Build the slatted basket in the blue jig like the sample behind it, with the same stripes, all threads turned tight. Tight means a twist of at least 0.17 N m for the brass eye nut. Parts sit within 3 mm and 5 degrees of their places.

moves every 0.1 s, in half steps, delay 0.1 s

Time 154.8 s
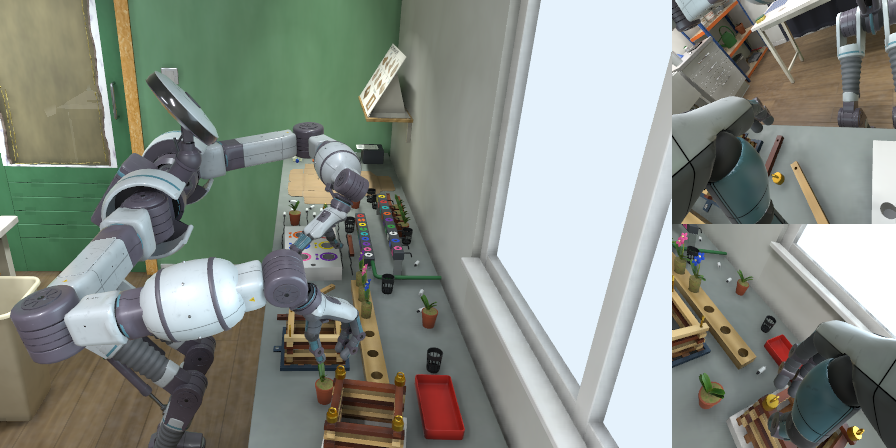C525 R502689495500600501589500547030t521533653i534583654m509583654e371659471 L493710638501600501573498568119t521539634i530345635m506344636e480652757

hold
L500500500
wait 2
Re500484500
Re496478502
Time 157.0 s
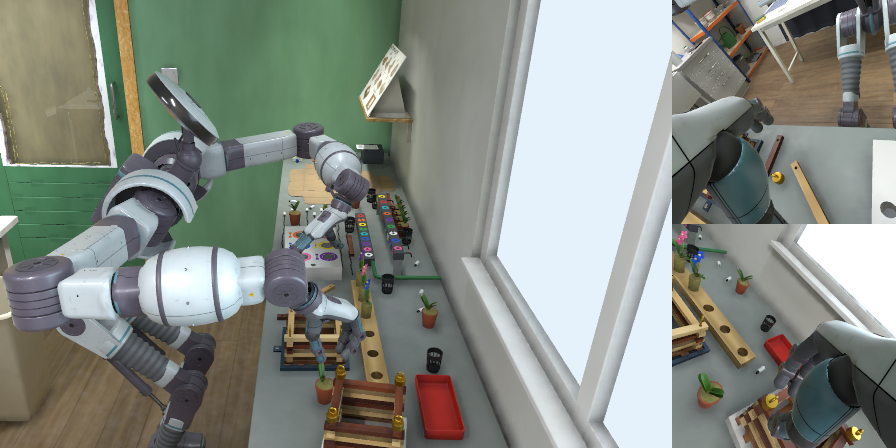C525 R502689495500600500589500547030t521533653i534583654m509583654e369642472 L493711638501600501573498568119t521539634i530345635m506344636e480652757

Re499474504
hold
R500500500
hold
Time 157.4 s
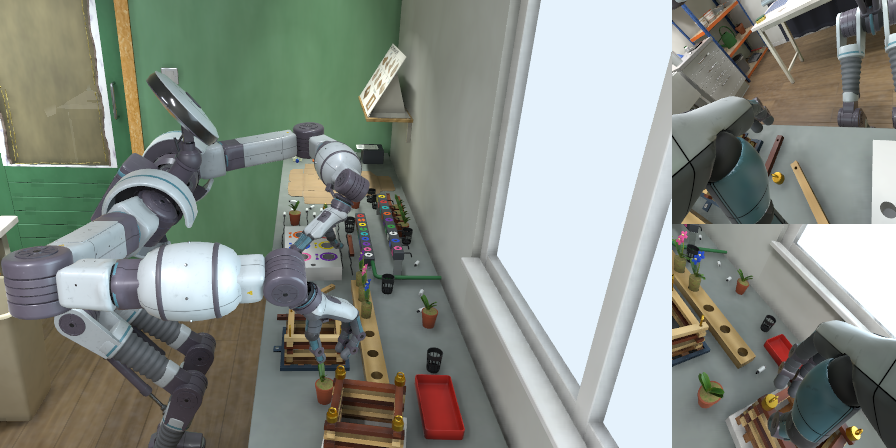C525 R502689495500600500588500547030t521533653i534583654m509583654e368637473 L493711638501600501573498568119t521539634i530345635m506344636e480652757

hold
Li500501501
Lt500497504i501505505m500502502
Lt501490510i503510510m501509508
Lt500483514i504514513m502512512
Lt499480513i503517512m503515513
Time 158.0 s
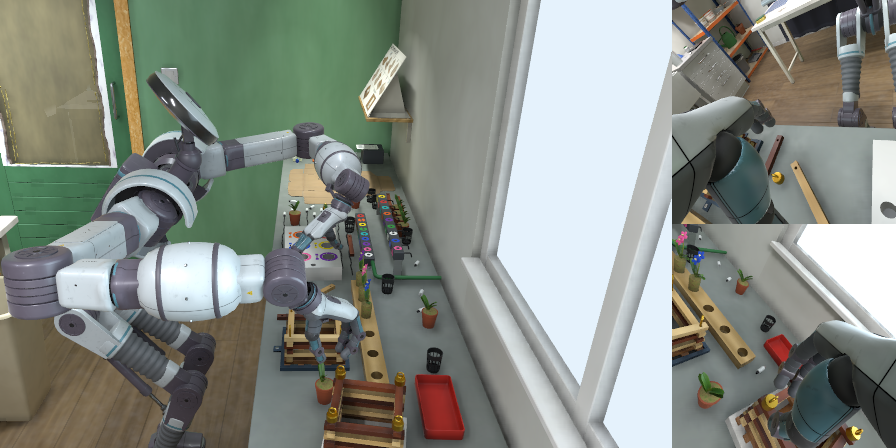C525 R502689495500600500588500547030t521533653i534583654m509583654e368637473 L493711638501600501573498568119t522535638i531349640m506347639e480652757

Lt500485508m502518511
Li500511505
Lt500497501
hold
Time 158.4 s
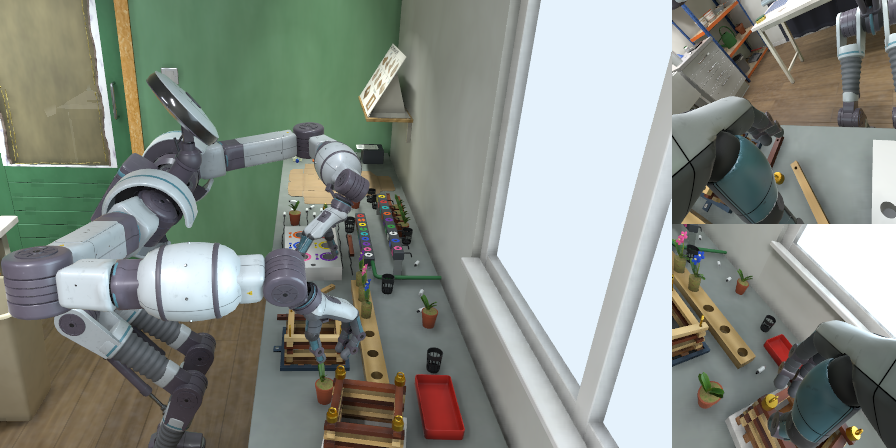C525 R502689495500600500588500547030t521533653i534583654m509583654e368637473 L493711638501600501573498568119t522515651i534366652m509367654e480652757

Lt500494502i500502501m500501500
L500500500500492500500t500491502i500505501m500504500
L501500498500480500500t500489501i500508501m500508500
L501500498500466500500t500489500i500509500m500510500
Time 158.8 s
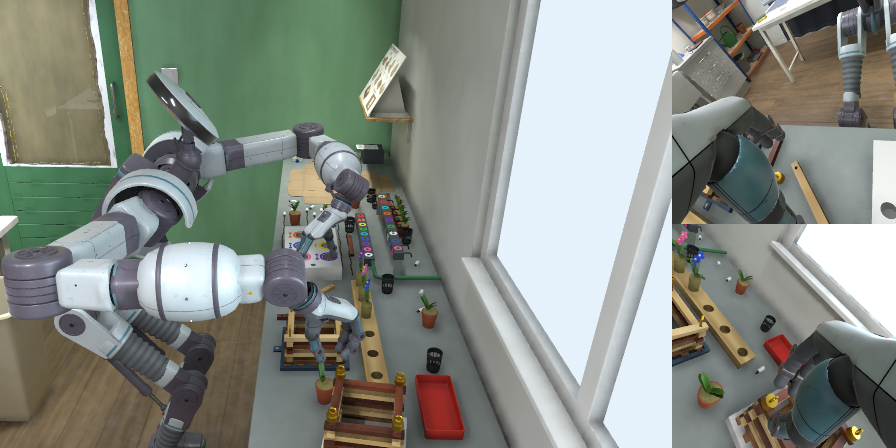C525 R502689495500600500588500547030t521533653i534583654m509583654e368637473 L493711638501600501572498570118t521509653i533372654m509371654e480652757

L503500500498452499500t500490500i500509500m500511500e474480538
L502500501498446499500t500490500i500509500m500511500
L500500500498444499500t500490500i500510500m500511500
L501500498497444500500t500489500i500511500m500510500e470468538
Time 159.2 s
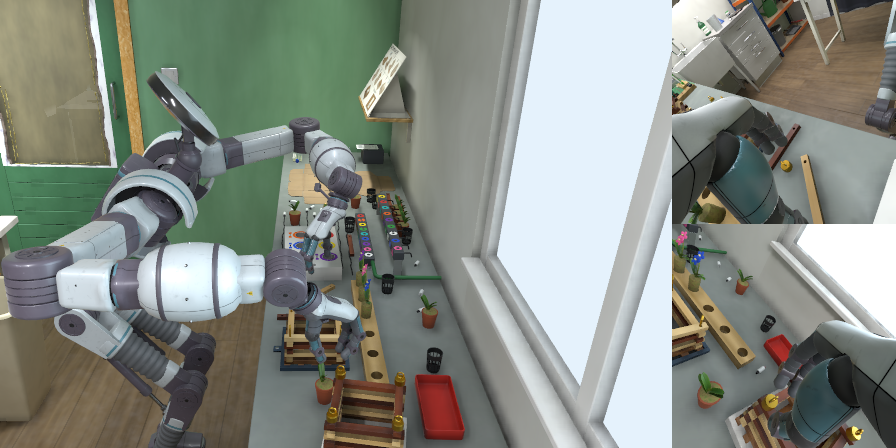C525 R502689495500600500588500547030t521533653i534583654m509583654e368637473 L493711638501600502546498589091t521496654i533384655m509384654e476648764

L501500498497444500500t500490500i500511500m500510500
L501500498498444499500t500491500i500511500m500511500
L501500498498444499500t500491500i500511500m500511500
L501500498498444499500t500492500i500511500m500511500
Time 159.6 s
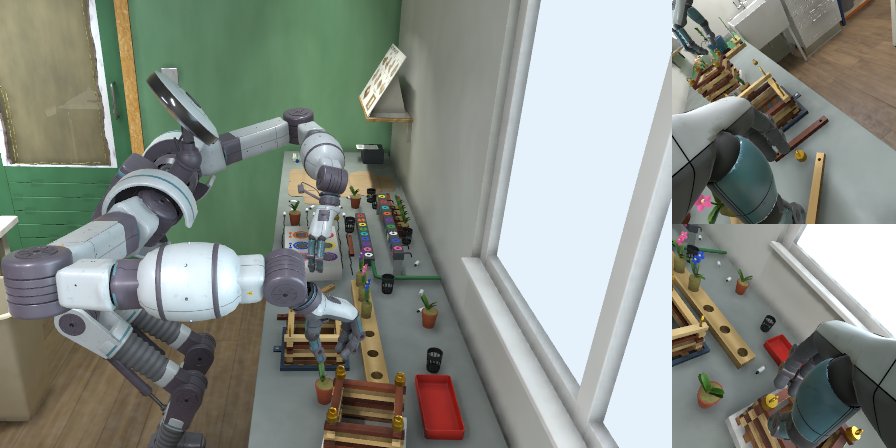C525 R502689495500600500588500547030t521533653i534583654m509583654e368637473 L494711637500600501506499600065t521483654i533398655m509398655e470641770

L500500500498444499500t500492500i500511500m500511500e484454505
L500500500500444500500t500491500i500511500m501511500
L501500498501444498500t500490500i500506500m501510500
L501500498501444498500t500497500i500505500m500505500
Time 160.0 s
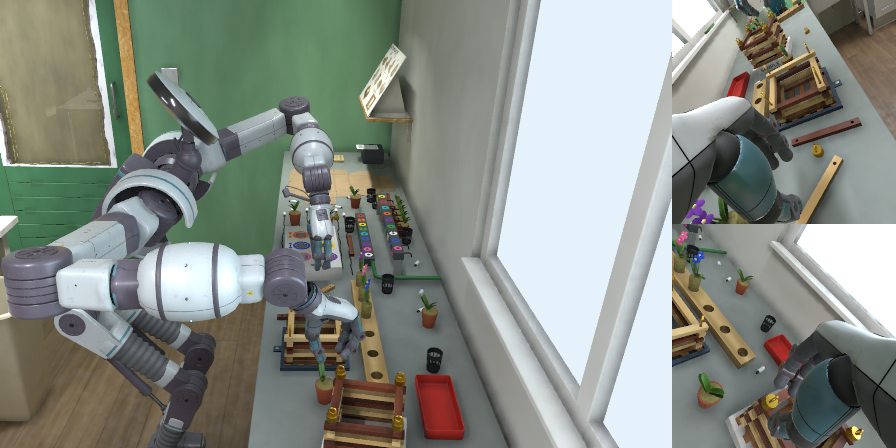C525 R502689495500600500588500547030t521533653i534583654m509583654e368637473 L494711637500600501465499594040t521473654i533413655m509412655e467632771

L501500498500446497500t500496500i500504500m500503500e509490484
L501500498498452499500t500498499i500502499
L501500498498464499500t500499500i500501500
L501500498501478498500t500499500
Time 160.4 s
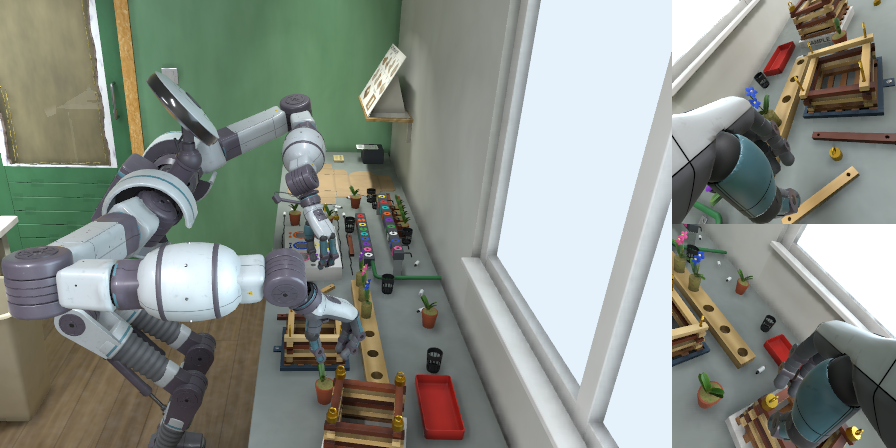C525 R502689495500600500588500547030t521533653i534583654m509583654e368638473 L494711637500600500432500573028t521467653i533418654m509418655e469630768

Lt500495499i500502500m500503499
Lt500498500i500501500m500501500
hold
L500502500m500499500
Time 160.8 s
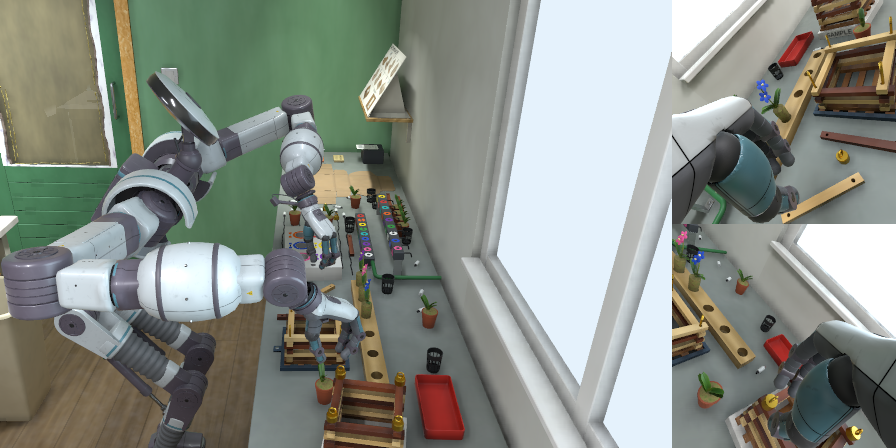C525 R502689495500600500588500547030t521533653i534583654m509583654e368638473 L494711636501600500425500566024t521464653i533419654m509420654e470630766

L500536500t500501500
L500584503e517550497
Re502492501 L500616503e522574494
L502620501e521586491
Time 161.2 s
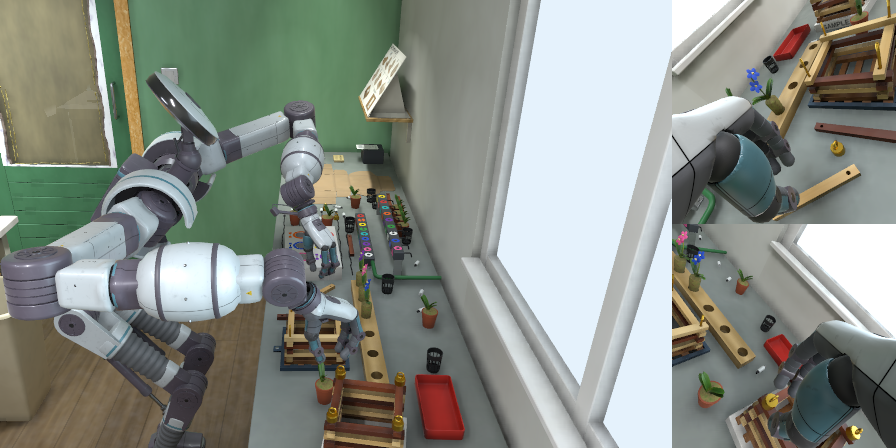C525 R502689495500600500588500547030t521533653i534583654m509583654e368638473 L494722637501600501425500567026t521465653i533419655m509419654e472636766

L500592500e515568496
L497552500e507540498
L497522500
hold
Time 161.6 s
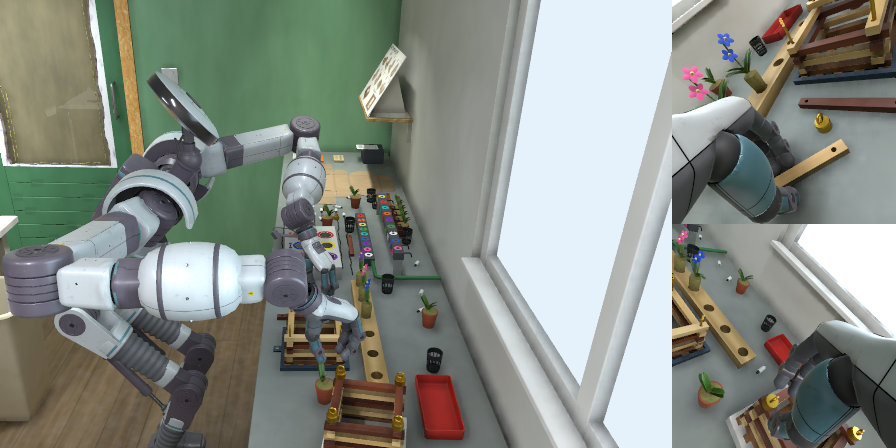C525 R503689495500600500588500547030t521533653i534583654m509583654e368637473 L494738637500600501425500567026t521466653i533419655m509419654e475649764

hold
hold
Lt501499500
L502502501t500496500i500504500m500504500
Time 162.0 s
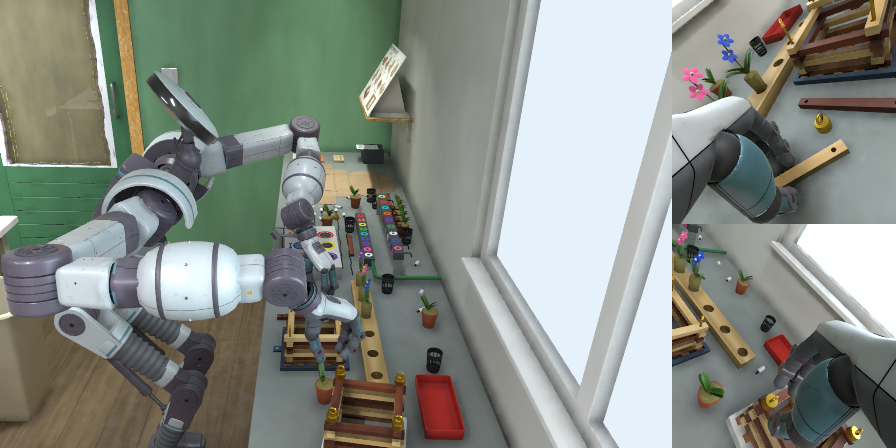C525 R502689495500600500589500547030t521533653i534583654m509583654e368636473 L494739637501600501425500567026t521465653i533419655m509419654e475650764

Lt500495500i500505500
Li500505500m500505500
Lt500495500i500505500m500505500
Lt500495500i500505500m500505500
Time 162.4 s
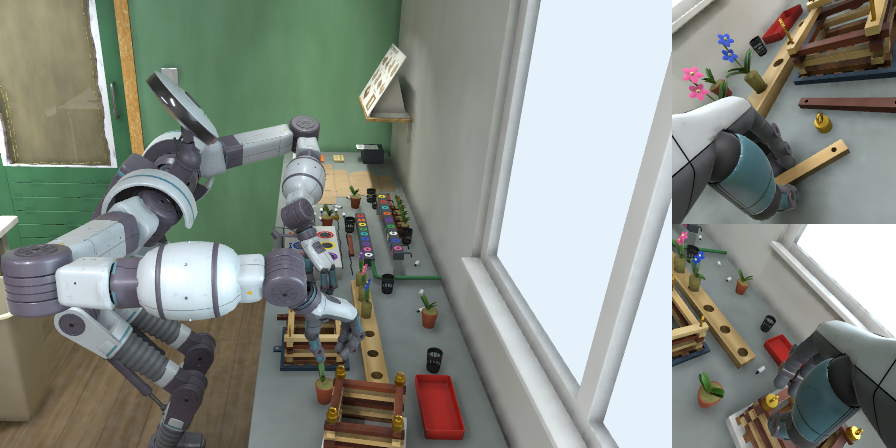C525 R502689495500600500588500547030t521533653i534583654m509583654e368636473 L494738637500600501425500567018t521462653i533424655m509424654e475649765

Lt500494500i500505500m500505500
Lt500498499i500505500m500505500
Lt501493498i500502499m499502499
Lt502484495i499505497m499505497
Lt503475492i498509496m499508495
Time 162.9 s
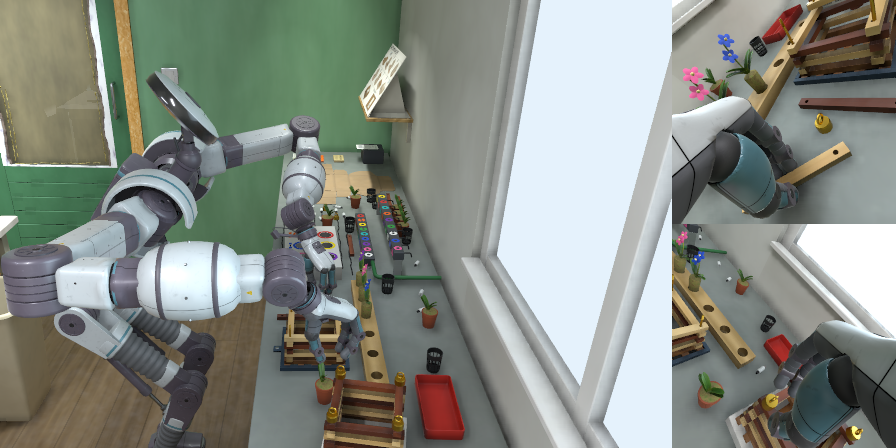C525 R502689495500600500589500547030t521533653i534583654m509583654e368636473 L494738637501600501425500567013t521462654i534429655m509429655e475649764

L500498500t503475491i498510496m499509495
L501478498t502476492i498511496
L501454496
Re500500500 L499424487500506500500e494440495
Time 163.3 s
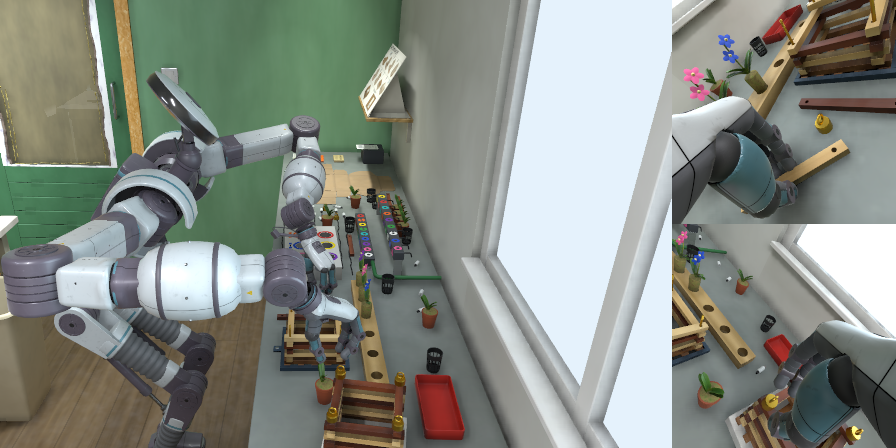C525 R502689495500600500589500547030t521533653i534583654m509583654e368636473 L495737637501600501425500567010t521459653i533428654m509428654e475649765

L497406473500512500500m500510496e496418485
L499404447500522500500
L500418426502532501500
L500436408499540502500e525446432
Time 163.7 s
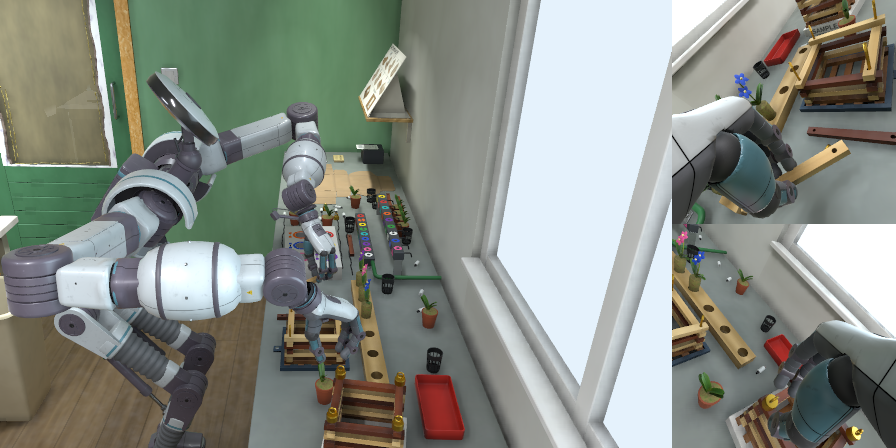C525 R502689495500600500588500547030t521533653i534583654m509583654e368637473 L494719631501600501432500573010t521458653i533428654m509428654e475634761

L500452398499544502500
L501462394499546502500
L499468393500548500500e536488410
L500470391498548499500e536502407
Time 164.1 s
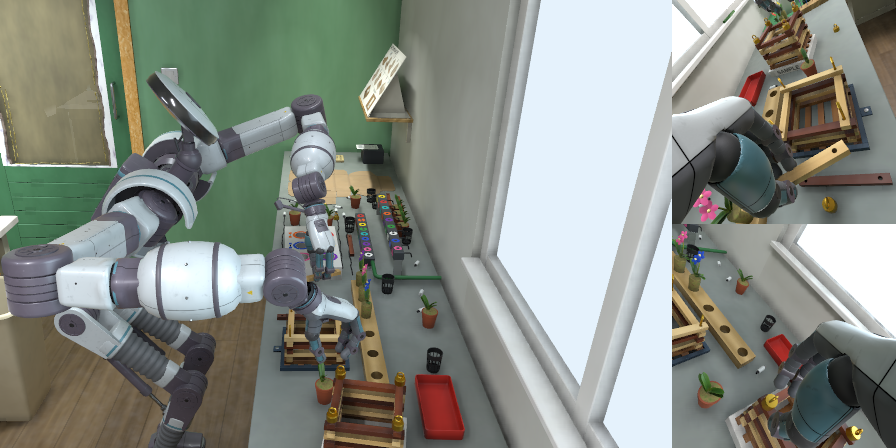C525 R502689495500600500589500547030t521533653i534583654m509583654e368637473 L495707610500600501458499591010t521458653i533428654m509428654e482625744

L501470394497546500500e535518412
L499476413499536502500e530526425
L499482440497526500500e520524445
L500490470497514500500
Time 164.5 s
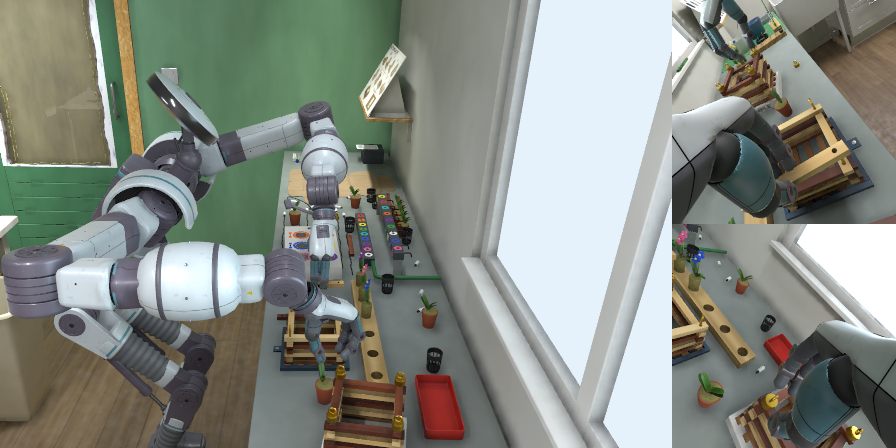C525 R502689495500600500589500547030t521533653i534583654m509583654e368637473 L495701588501600501489499599010t521458653i533428654m509428654e489627725

hold
L500500500
hold
hold
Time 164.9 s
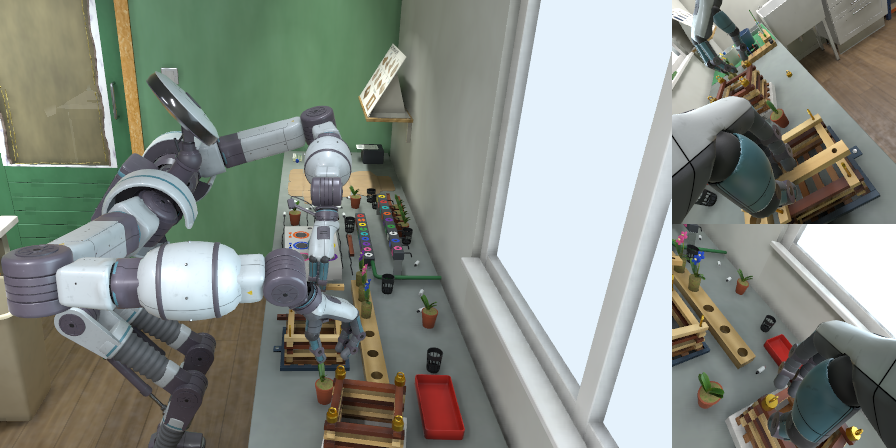C525 R502689495500600500588500547030t521533653i534583654m509583654e368637473 L495700584500600500495500600010t521458653i533428654m509428654e490629722

hold
hold
L502500501
hold
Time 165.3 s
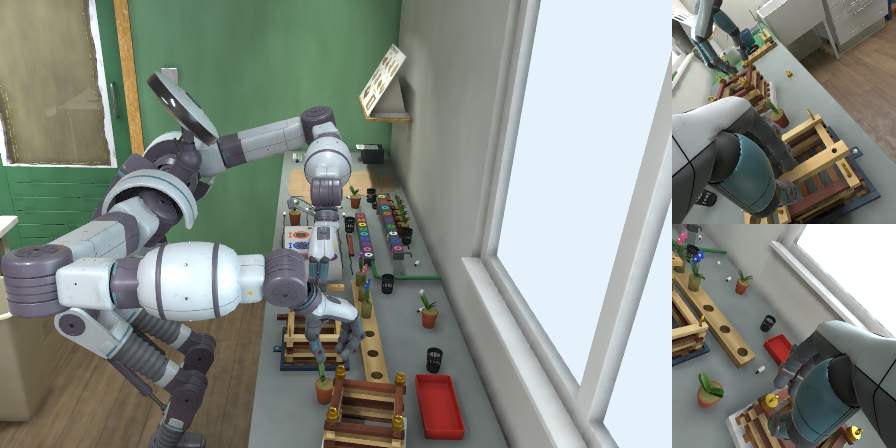C525 R502689495500600500589500547030t521533653i534583654m509583654e368637473 L495700584500600500495500600010t521458653i533428654m509428654e490629722

hold
hold
L500522500498500499500
L498542499498500496500
L498544499
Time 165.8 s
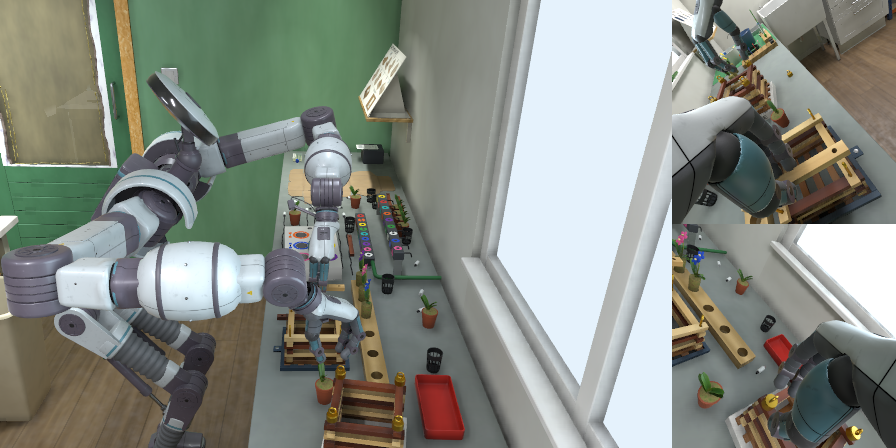C525 R502689495500600500588500547030t521533653i534583654m509583654e368637473 L495702584501600500495500600010t521458653i533428654m509428654e491630722

L500528500e503510500
L500514500e501504498
hold
hold
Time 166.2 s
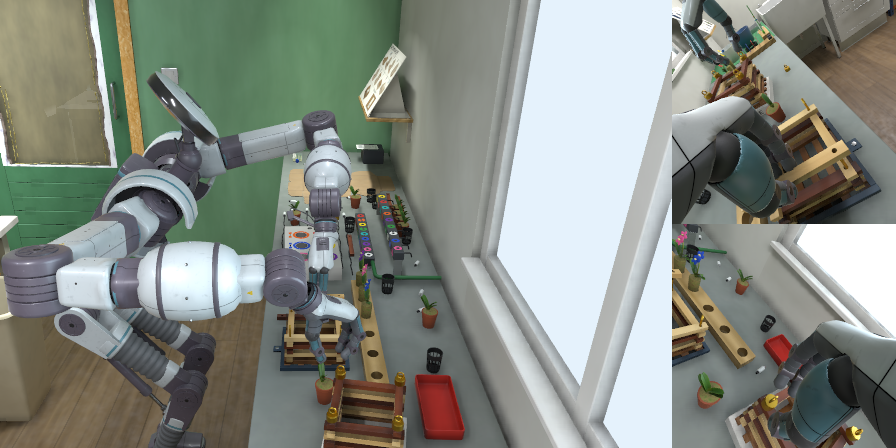C525 R502689495500600500588500547030t521533653i534583654m509583654e368637473 L495708584502600499495501600010t521458653i533428654m509428654e491633722

hold
hold
L500534500
L500564500e508532496
L500558500497500500500e506526492
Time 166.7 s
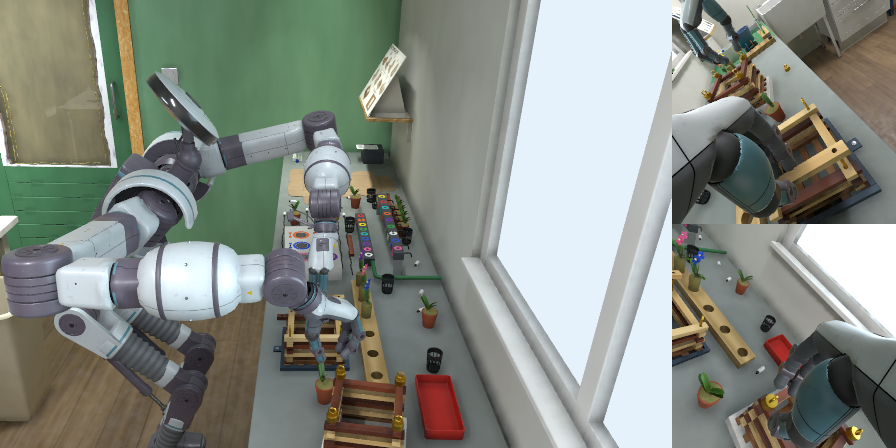C525 R502689495500600500588500547030t521533653i534583654m509583654e368637473 L495711584502600499495501600010t521458653i533428654m509428654e492634721

L501528498t503478493m499511495
L500510500
hold
hold
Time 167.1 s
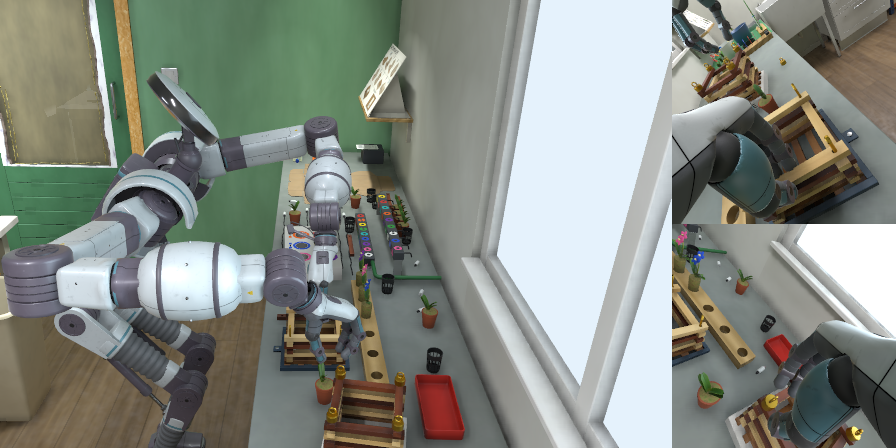C525 R502689495500600500588500547030t521533653i534583654m509583654e368637473 L495719584502600498495502600010t521459653i533428654m510428654e493638721

hold
L500502500t502483495i499508497m499508496
Lt501494499i500503499m500503499
Lt500501500i500499500m500499500
hold
Lm500499500
L499496502t500500499i500499500m500499500
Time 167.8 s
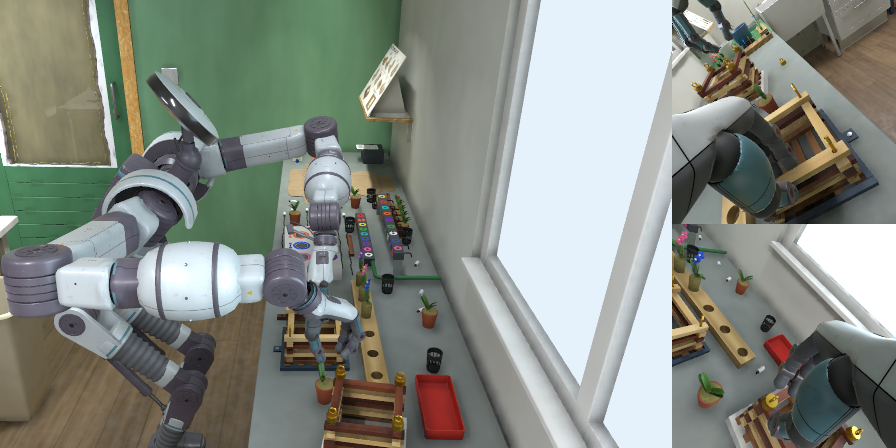C525 R502689495500600500589500547030t521533653i534583654m509583654e368637473 L495719584502600498495502600014t521461653i534427654m510426654e493638721

L499474502t500502500i500497500m500497500
L502452507t500507500i500492500m500492500
L512442538500494500500t500508500i500491500m500492500e483466540
L521448577502486501500t500504500i500494500m499494500e472462576
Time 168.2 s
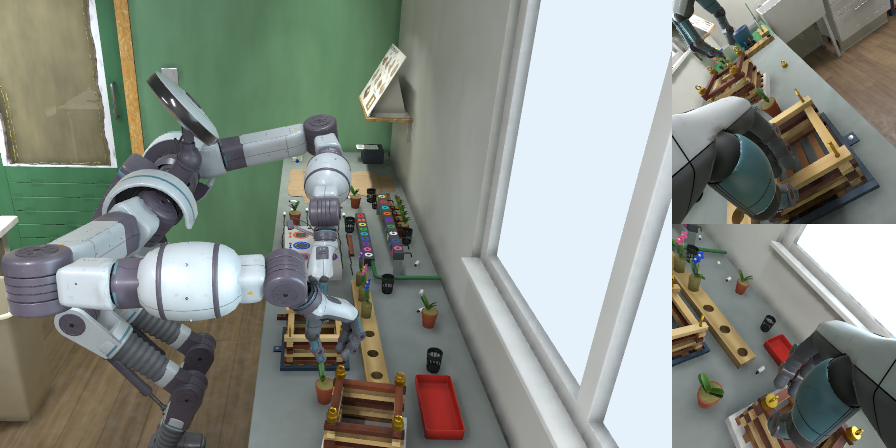C525 R502689495500600500588500547030t521533653i534583654m509583654e368637473 L495714584502600498495502600020t521463653i534423654m510423654e492636722

L531460607502482501500e463472602
L533478618502480501500e457484610
L536486620500478500500e450490612
L534488619502478501500e446498611
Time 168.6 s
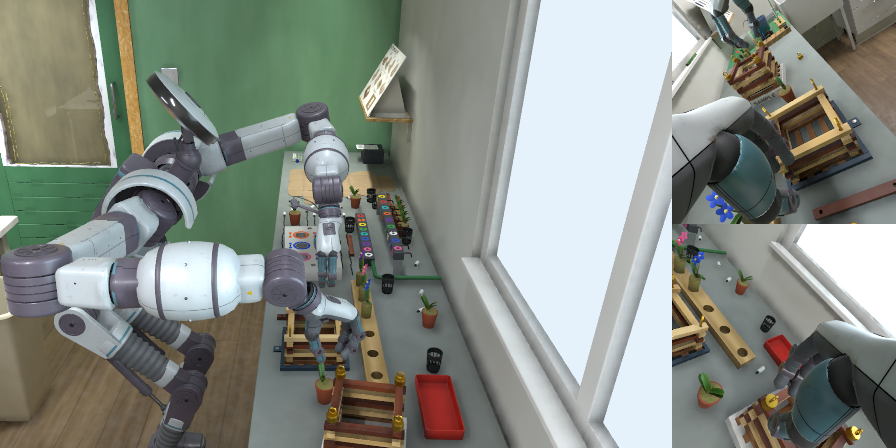C525 R502689495500600500588500547030t521533653i534583654m509583654e368636473 L500705605502600498483502598030t521467653i534417654m509417654e484630742

L534486619502478501500e440498605
L534486619502478501500e437502600
L533486621502480501500e433506595
L533486621502480501500e431508588
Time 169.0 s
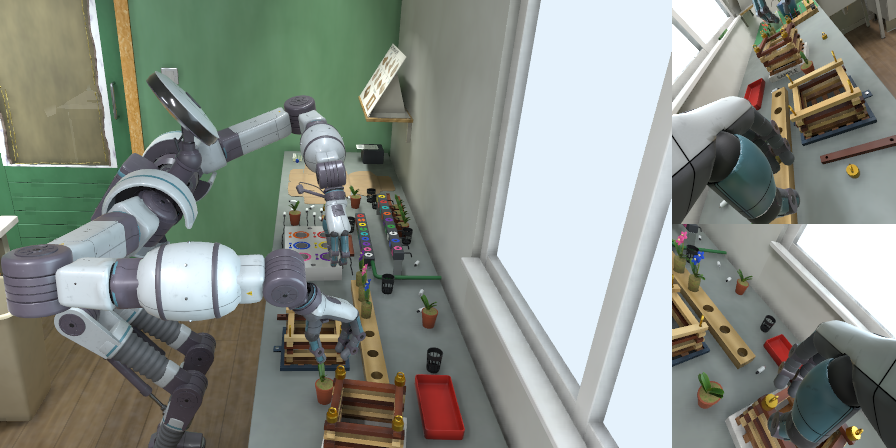C525 R502689495500600500589500547030t521533653i534583654m509583654e368637473 L507702631502600498467502594030t521467653i534417654m509417654e471630765

L534490619502478501500e429510584
L534494619502478501500e427508576
L534502619502478501500e428512568
L534506619502478501500e430524565
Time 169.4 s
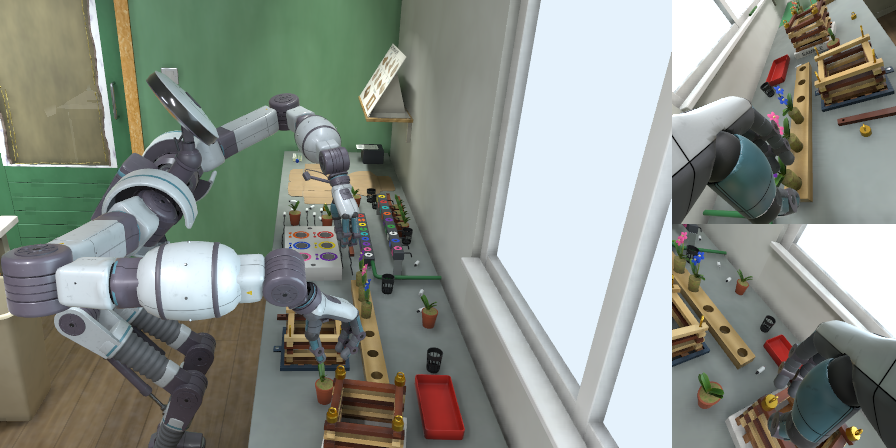C525 R502689495500600500589500547030t521533653i534583654m509583654e368636473 L514700657502600498452502588030t521467653i534417654m509417654e455632783

L534506619502478501500e428522561
L533506621503480500500e428518554
L533510621503480500500e433524548
L534504619500478500500e434522543
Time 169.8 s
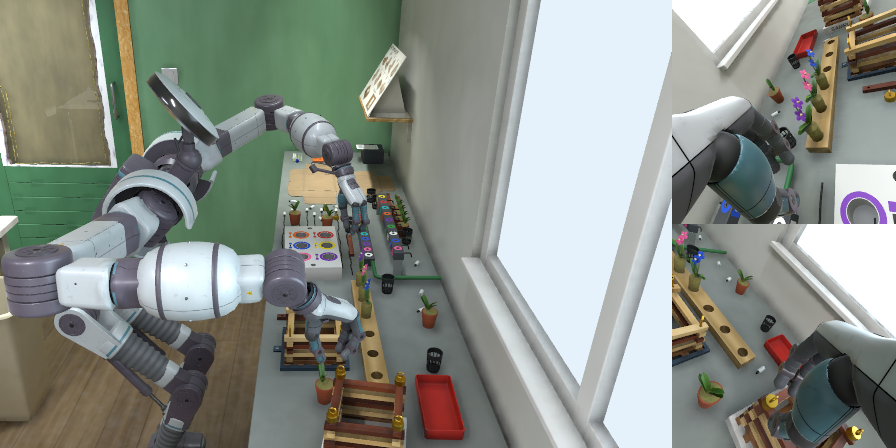C525 R502690495500600500588500547030t521533653i534583654m509583654e368637473 L520702683501600499439502579030t521467653i534417654m509417654e439637796

L534506619500478500500e438520537
L534510619502478501500e446520530
L534508619502478501500e448518527
L534506619503478500500e455516521
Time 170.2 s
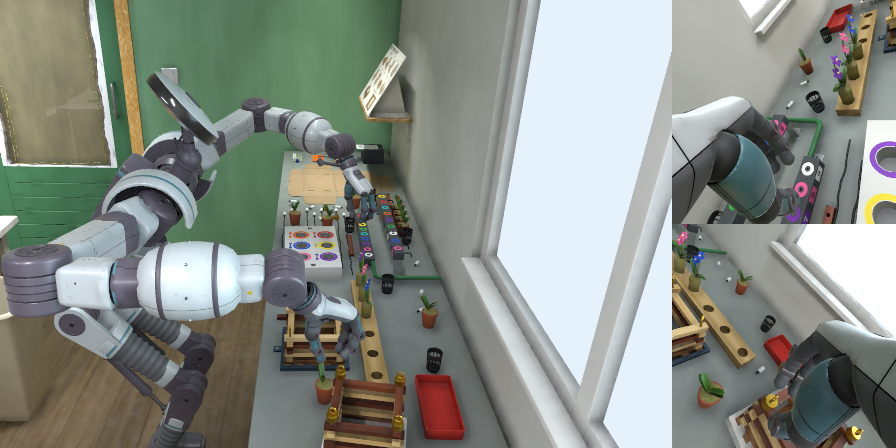C525 R502689495500600500588500547030t521533653i534583654m509583654e368637473 L527703709501600498427502568030t521467653i534417654m509417654e426642805

L533506621503478500500e456514520
L533508621502478501500
L534508619502480501500
L534506619501480498500
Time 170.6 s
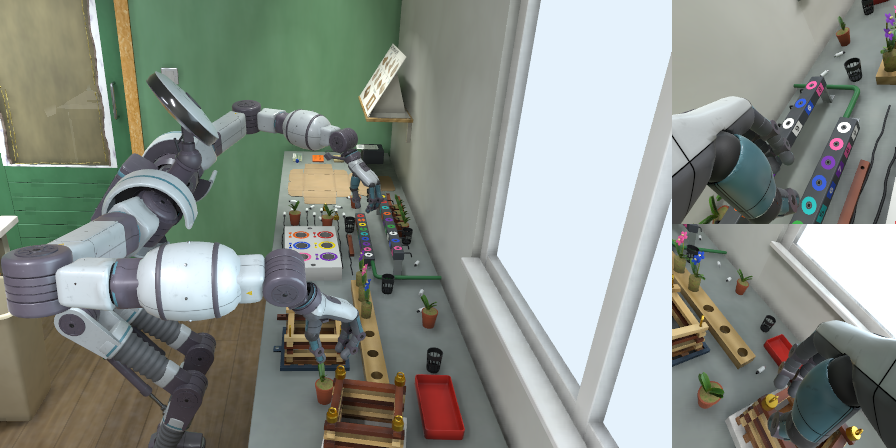C525 R502689495500600500588500547030t521533653i534583654m509583654e368637473 L534705735500600499417501556030t521467653i534417654m509417654e416646809

L534508619501478498500e477506508
L534506619503478500500
R500500500 L534504619503478500500
L534508619503478500500
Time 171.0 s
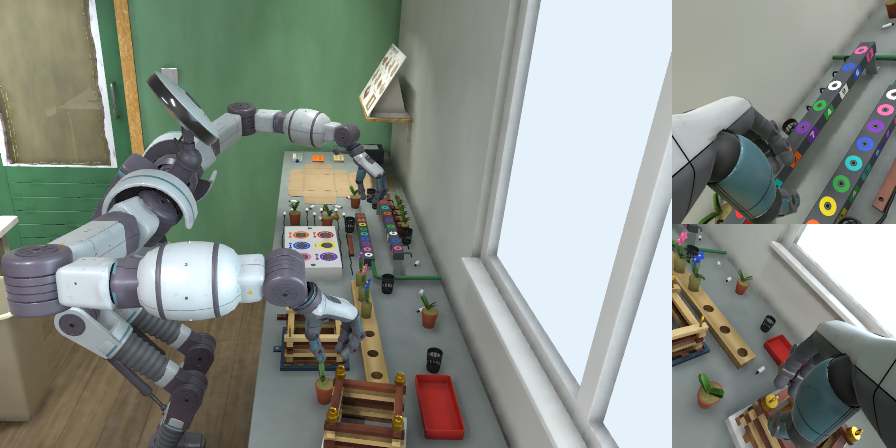C525 R502689495500600500589500547030t521533653i534583654m509583654e368637473 L541706761500600499409501542030t521467653i534417654m509417654e411648811

L535508622501478498500e500502500
L534508619501478498500e507494498
L534506619503478500500
L534506619503478500500
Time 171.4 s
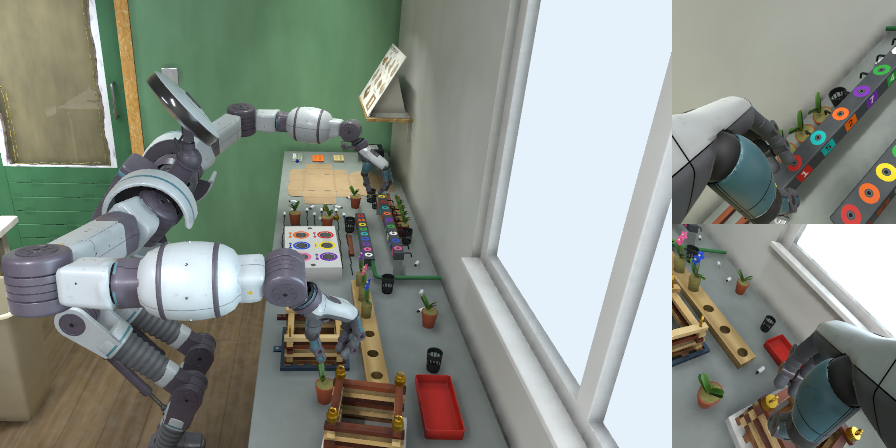C525 R502689495500600500588500547030t521533653i534583654m509583654e368637473 L547708787501600499404501527030t521467653i534417654m509417654e411649811

L534508619503478500500
L535508618501478498500e533498489
L537508619501478498500e541492485
L535506615503480500500
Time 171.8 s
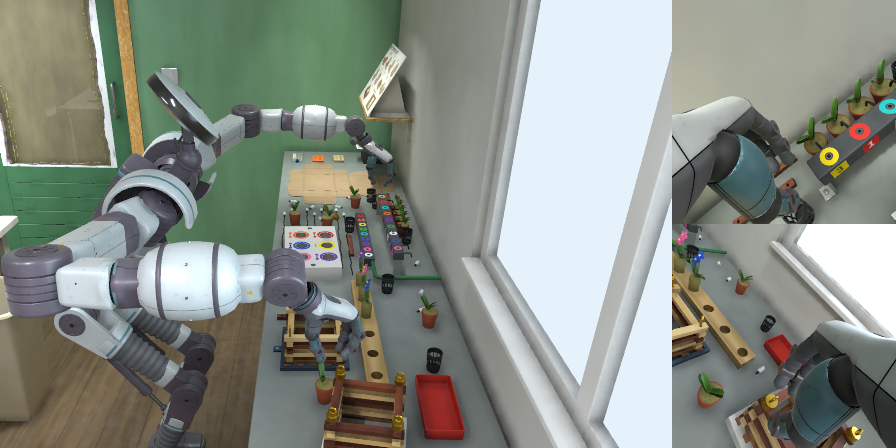C525 R502689495500600500589500547030t521533653i534583654m509583654e368637473 L554709813500600499401500511030t521467653i534417654m509417654e416649809

L529506593503484500500
L522506565503488500500
L512502534503492500500
L506500509
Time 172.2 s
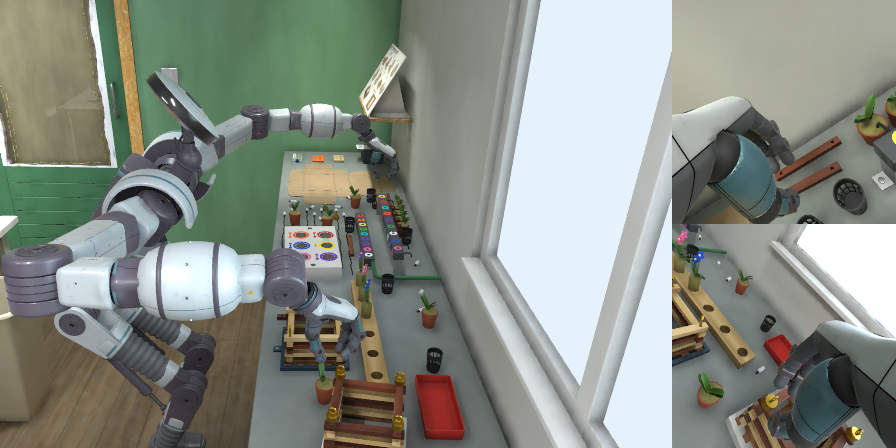C525 R503689495500600500588500547030t521533653i534583654m509583654e368636473 L559711834500600499400500499030t521467653i534417654m509417654e425650806

hold
hold
hold
hold
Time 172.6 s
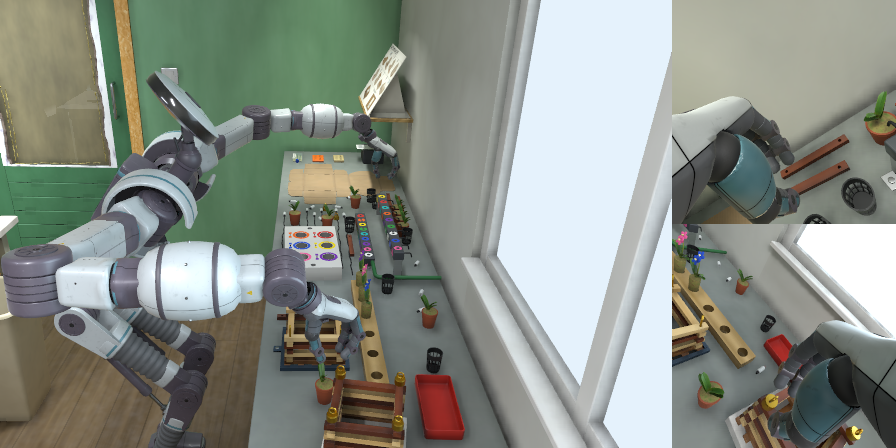C525 R502689495500600500588500547030t521533653i534583654m509583654e368636473 L560711835500600500400500497030t521467653i534417654m509417654e426650805

L548540503
L591580505
L583608499e606550439
L538608498e551546468
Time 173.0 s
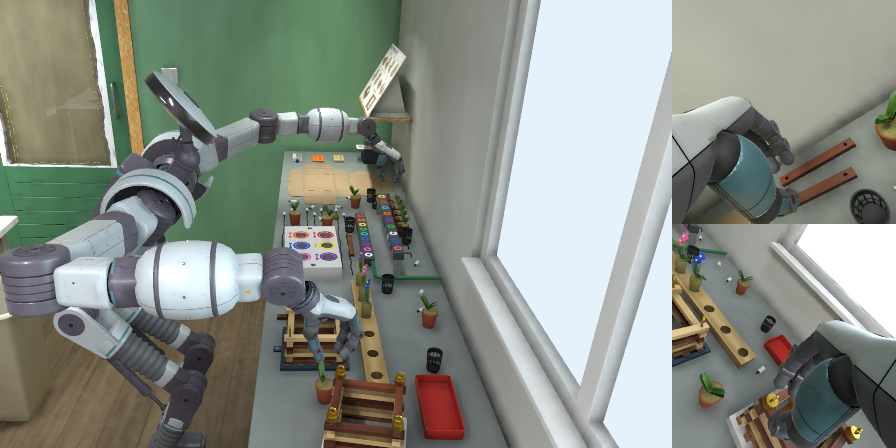C525 R502689495500600500589500546030t521533653i534583654m509583654e368636473 L568718836500600500400500497030t521467653i534417654m509417654e438654799

L503578502e514532491
L493540502
L496516499
L502508497501500498500
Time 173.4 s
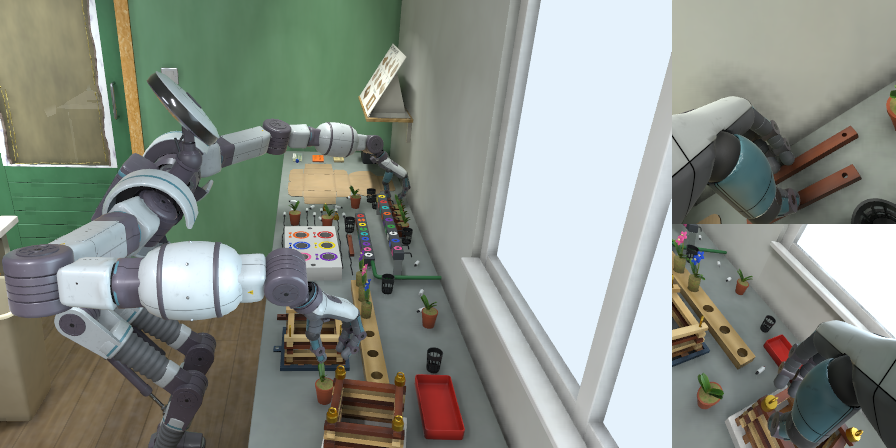C525 R502689495500600500588500547030t521533653i534583654m509583654e368637473 L573734836500600500400500497030t521467653i534417654m509417654e445661795

hold
hold
hold
hold
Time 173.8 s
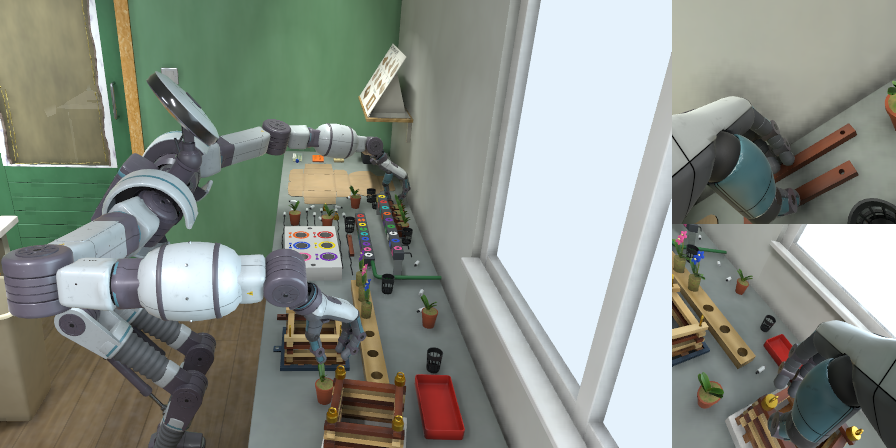C525 R503689495500600500588500547030t521533653i534583654m509583654e368637473 L573735836501600501400501497030t521467653i534417654m509417654e445661795

L499502502
L497500500
hold
hold
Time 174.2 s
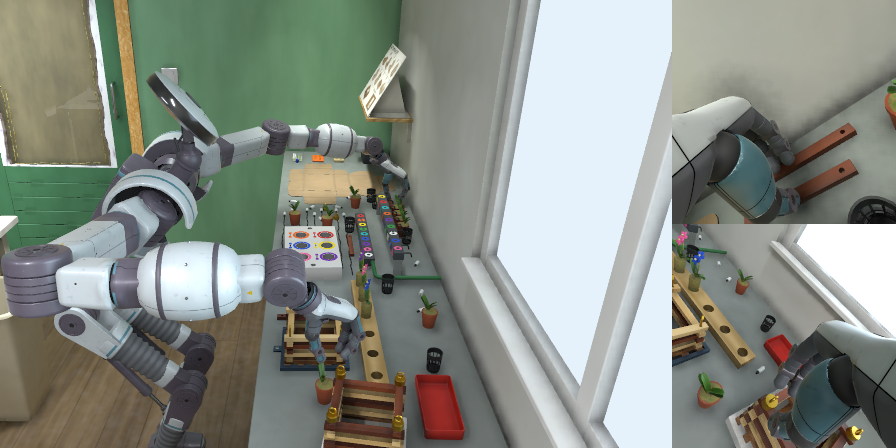C525 R502689495500600500589500547030t521533653i534583654m509583654e368637473 L573735836501600501400501497030t521467653i534417654m509417654e444661796

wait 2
L500504500
L500506500
L496508495
L493506490
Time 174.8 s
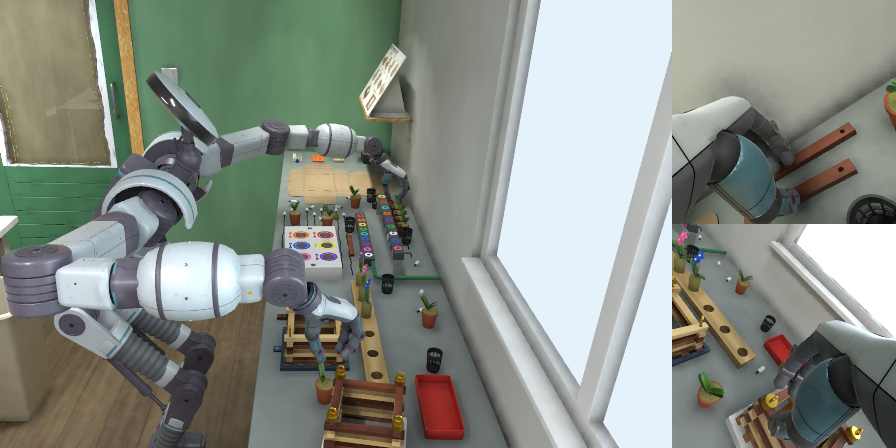C525 R502689495500600500589500547030t521533653i534583654m509583654e368637473 L573735836501600501400501497030t521467653i534417654m509417654e444661796

L481506481i500499501
L474506474
L474506474
L481506479
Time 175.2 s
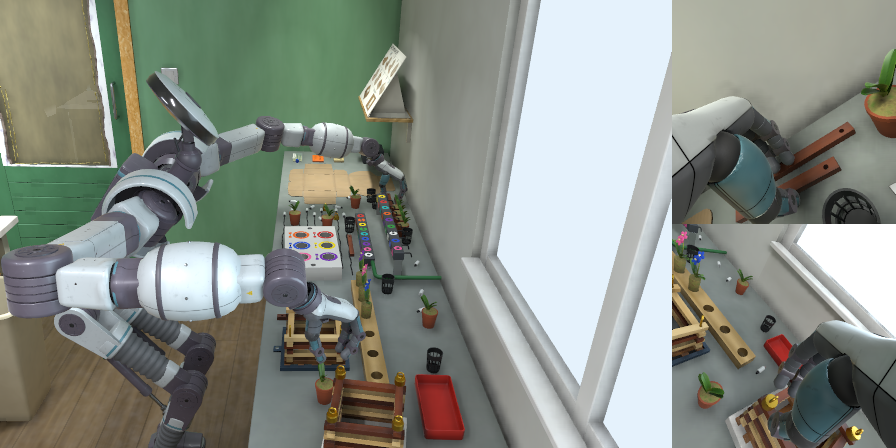C525 R502689495500600500588500547030t521533653i534583654m509583654e368637473 L569735832501600501400501497030t521467653i533416655m509417654e438659799

L491506489
hold
L498506499
hold
Li501499500
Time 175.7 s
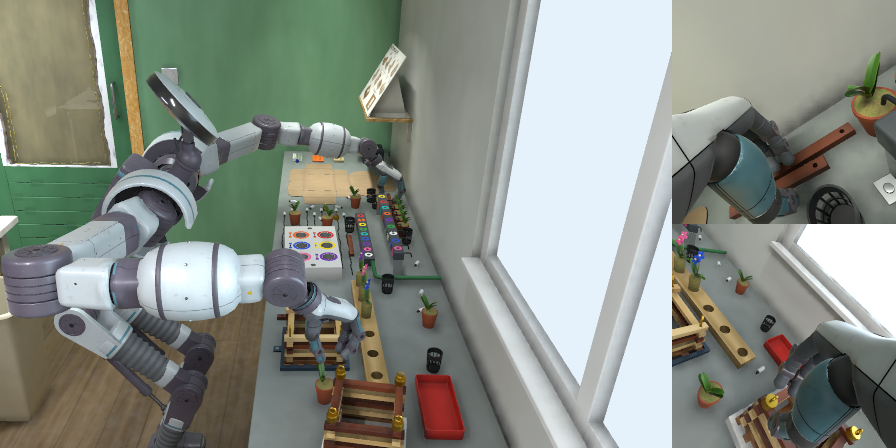C525 R502689495500600500589500547030t521533653i534583654m509583654e368637473 L568735829501600501400501497030t521467653i533417655m509417654e435658801

L500498500500500500500i500501500
L500490500t501495499i500504499m500502499
L504486491t501489498i499507499m500505499
L512492467t502483496i499509498m500507498
L519498447t500503501i500498500m500500501
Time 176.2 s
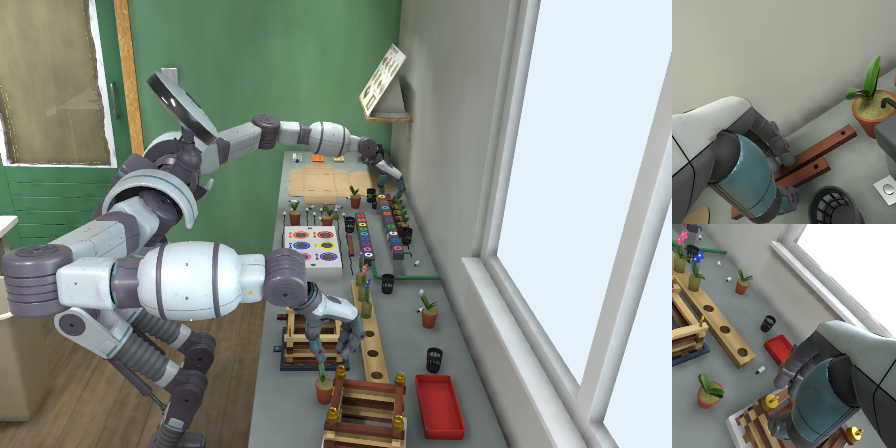C525 R502689495500600500588500547030t521533653i534583654m509583654e368637473 L568734829501600501400501497023t522463652i533421654m509419653e434658802

L522502439
L521502441500498503500e515484489
L520502443e518486489
L517506453e514494491
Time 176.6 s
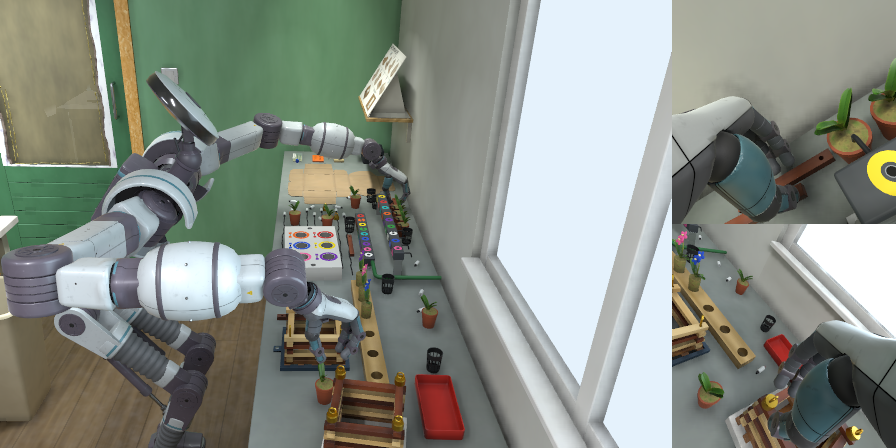C525 R502689495500600500589500547030t521533653i534583654m509583654e368637473 L572734817500600501400500497025t522464653i533419654m509419654e437656800

L508528476e512508494
L502534494e508510496
L499522502
hold
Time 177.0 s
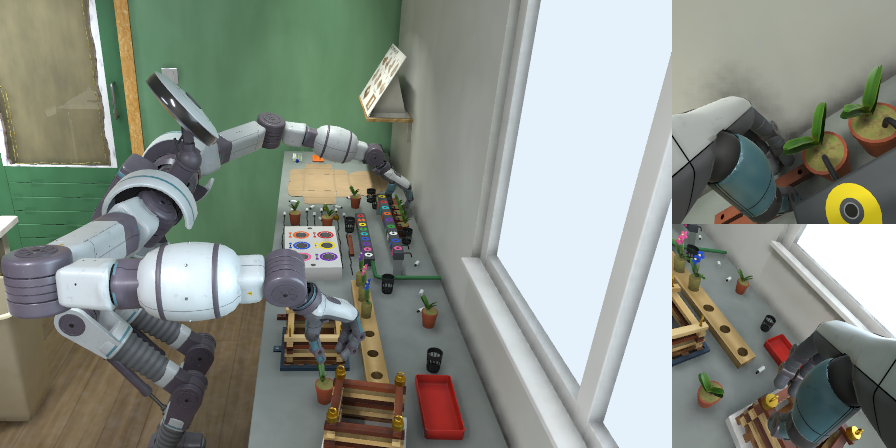C525 R502689495500600500588500547030t521533653i534583654m509583654e368637473 L574738811500600501400500496026t522465653i533419654m509419654e440656799

hold
hold
Lt500497500i500502500m500503500
L500504503t500495500i500504500m500505500
Lm500505500
